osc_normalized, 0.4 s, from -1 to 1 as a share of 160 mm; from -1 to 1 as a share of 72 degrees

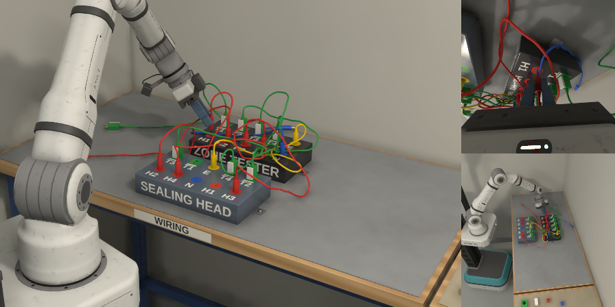R 629 204 92, 37 -39 -84, 72 70 -1, 11. Base. Camera -534 -1001 805, 65 63 -43, 70 -71 2

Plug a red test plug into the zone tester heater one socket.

[0.033, 0.030, -0.018, -0.001, 0.007, 0.000, 1.00, 0.000, 0.000, 0.000]
